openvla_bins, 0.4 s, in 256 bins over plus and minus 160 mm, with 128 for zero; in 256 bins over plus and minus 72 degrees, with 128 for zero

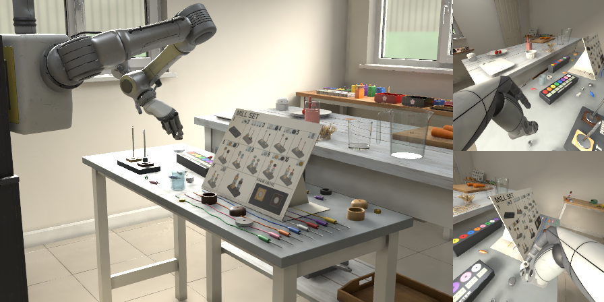R -171 -55 1902, 34 82 45, 63 16 -76, 7, tips 16 34 134, 17 65 136, 7 49 68, -11 46 61. L -341 -171 2320, 6 96 -28, -99 3 -12, 18, tips 15 -27 135, 16 -75 136, 7 -47 80, -11 -43 71. Base. Camera 529, 0 -98 -22

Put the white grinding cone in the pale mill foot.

76 103 189 128 111 124 0 127 129 128 128 127 128 128 128 127 128 128 127 128 128 128 128 128 128 44 128 128 128 128 128 128 128 128 128 128 128 128 128 128 128
